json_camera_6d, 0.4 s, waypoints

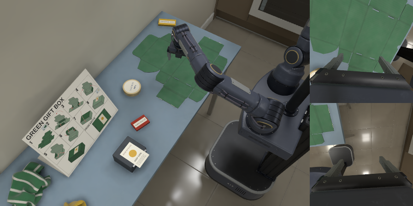R 631 -572 1565, 0 53 85, 56 -70 44, 110. L 138 -233 1499, 7 45 89, 95 25 -20, 110. Base. Camera 1284, 0 -53 -85
{"right": {"position": [0.631, -0.572, 1.565], "rotation": [-0.829, -0.474, 0.298, 0.560, -0.702, 0.440], "gripper": 0.110}, "left": {"position": [0.138, -0.233, 1.499], "rotation": [0.311, -0.858, 0.409, 0.948, 0.250, -0.197], "gripper": 0.110}, "base": [0.000, 0.000, 0.000]}

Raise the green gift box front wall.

{"right": {"position": [0.631, -0.572, 1.564], "rotation": [-0.829, -0.474, 0.298, 0.560, -0.703, 0.439], "gripper": 0.110}, "left": {"position": [0.145, -0.262, 1.542], "rotation": [0.540, -0.817, 0.205, 0.829, 0.474, -0.297], "gripper": 0.110}, "base": [0.000, 0.000, 0.000]}
